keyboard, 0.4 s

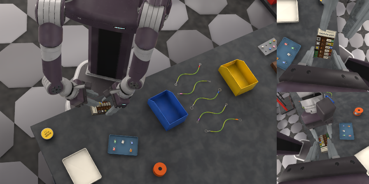R -9 1364 680, 67 73 12, 17 0 -98, 30. L 48 1438 688, -44 89 -12, -28 -1 96, 54. Camera 1526, 11 88 47, 99 -12 0

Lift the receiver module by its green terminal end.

R> d13 f4 w2 l1 L> d2 r7 s2 k1 e6 j3 x10
